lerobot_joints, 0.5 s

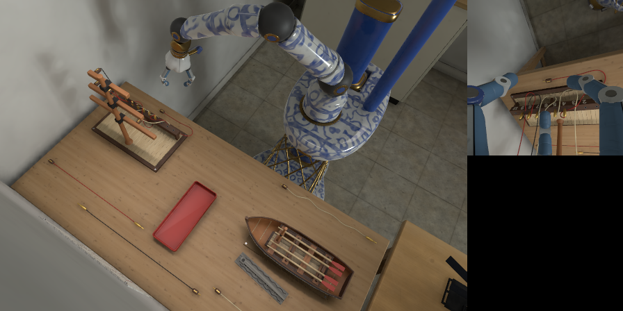R joints 44 40 -33 90 27 46 -129, 272 -515 173, 4 -19 -98, 73 67 -10, 71, tips 0 -50 147, 36 21 147, -34 19 147. Torso joints 590. Base. Camera 883 90 1152, -42 -22 -88, -55 83 6
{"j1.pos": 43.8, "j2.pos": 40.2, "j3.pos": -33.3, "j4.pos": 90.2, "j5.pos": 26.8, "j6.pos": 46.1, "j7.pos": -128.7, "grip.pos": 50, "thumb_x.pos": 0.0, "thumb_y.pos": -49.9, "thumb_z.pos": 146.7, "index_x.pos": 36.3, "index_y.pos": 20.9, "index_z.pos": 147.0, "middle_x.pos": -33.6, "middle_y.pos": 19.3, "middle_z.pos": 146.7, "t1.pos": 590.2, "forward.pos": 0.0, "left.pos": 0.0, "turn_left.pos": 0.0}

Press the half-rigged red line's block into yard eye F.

{"j1.pos": 44.2, "j2.pos": 38.1, "j3.pos": -28.8, "j4.pos": 97.5, "j5.pos": 25.3, "j6.pos": 33.3, "j7.pos": -140.6, "grip.pos": 24, "thumb_x.pos": 0.0, "thumb_y.pos": -28.3, "thumb_z.pos": 146.8, "index_x.pos": 21.5, "index_y.pos": 12.4, "index_z.pos": 147.1, "middle_x.pos": -18.8, "middle_y.pos": 10.9, "middle_z.pos": 146.9, "t1.pos": 590.2, "forward.pos": 0.0, "left.pos": -0.2, "turn_left.pos": 0.0}
